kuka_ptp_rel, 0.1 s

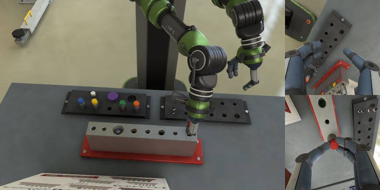R joints -33 42 46 -23 -64 -132, 640 115 185, -13 2 -99, -98 14 13, 11, tips 0 -13 145, 12 15 146, -12 15 146. L joints 7 -12 118 -15 -69 -157, 442 293 187, 0 0 -100, 87 49 0, 50, tips 0 34 146, 12 -33 147, -12 -33 147. Torso joints 762. Base. Camera 1093 -9 861, -64 -4 -77, -7 100 0

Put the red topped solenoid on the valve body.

R: PTP_REL {A1 0.00, A2 0.12, A3 -0.57, A4 -0.09, A5 0.41, A6 0.20}
R: GRIP(0.0)
L: GRIP(50.0)
